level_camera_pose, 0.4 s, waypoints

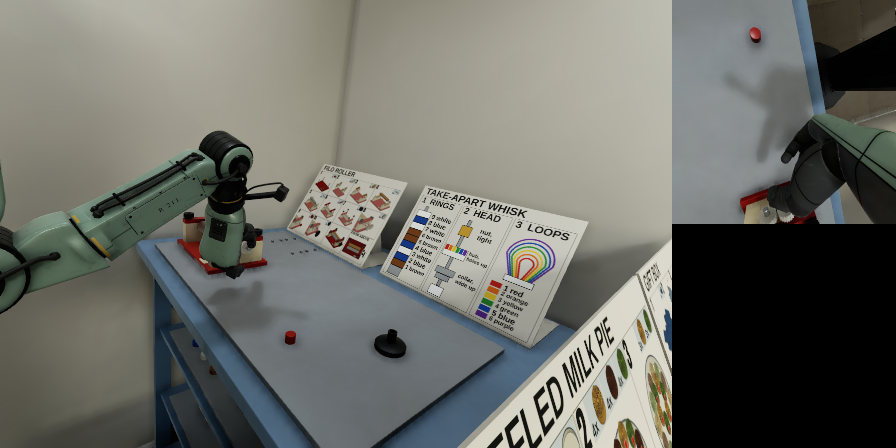R -170 280 706, 10 52 85, -25 84 -49, 24, tips 20 26 148, 20 86 150, 8 52 89, -13 48 80. Base. Camera 370, 3 25 97, 99 -13 0
R457570426510552585475584451024t500500500i500500500m500500500r500500500 B500500500

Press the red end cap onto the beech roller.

R467572409536570561499566425025i500501500r500500499
